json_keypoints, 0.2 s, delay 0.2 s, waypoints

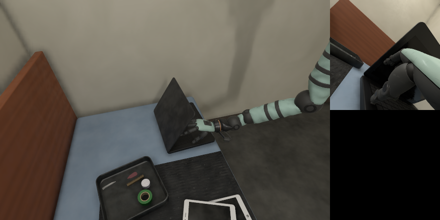R 483 173 66, 67 37 -65, 56 32 76, 91, tips 18 1 126, 26 103 125, 5 112 123, -16 107 121, -40 103 102. Base. Camera 246 802 828, 38 -66 -65, -90 -42 -9
{"arm": {"points": [402.8, 128.7, 143.6, 452.0, 154.9, 23.6, 514.1, 191.0, 108.7], "thumb": [17.9, 1.2, 126.3], "index": [25.6, 102.8, 125.3], "middle": [5.0, 112.4, 122.8], "ring": [-16.2, 106.9, 121.1], "little": [-40.0, 103.2, 102.4]}, "base": [0.0, 0.0, 0.000]}

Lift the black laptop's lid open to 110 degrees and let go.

{"arm": {"points": [416.0, 140.8, 137.1, 459.1, 165.1, 13.3, 527.3, 203.5, 99.0], "thumb": [23.0, -43.5, 105.0], "index": [26.1, 108.7, 122.8], "middle": [5.0, 127.3, 117.3], "ring": [-16.3, 108.7, 120.0], "little": [-39.8, 102.6, 103.3]}, "base": [0.3, 0.1, 0.000]}
